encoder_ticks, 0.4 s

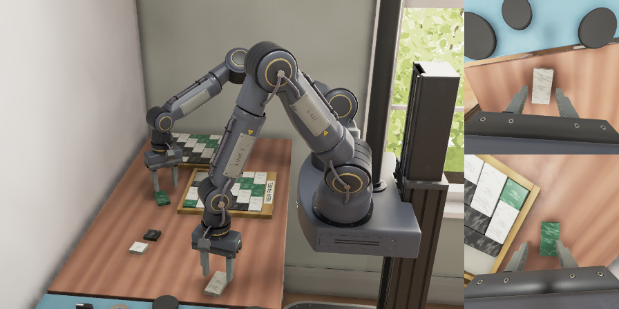R joints 1 70 32 63 -53 68 -85, 597 -51 50, -1 2 -100, 81 58 1, 52. L joints -4 34 -35 118 1 25 49, 368 348 41, 0 0 -100, 97 -24 0, 52. Torso joints 528. Base. Camera 189 1340 864, 12 -89 -44, -99 -13 -2
2063,2841,2413,2762,1440,2827,1084,52,2005,2430,1645,3386,2061,2330,2611,52,528,0,0,2048

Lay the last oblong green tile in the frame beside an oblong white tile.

2033,2876,2390,2699,1446,2834,1154,52,2006,2430,1645,3386,2061,2330,2611,52,528,0,0,2048
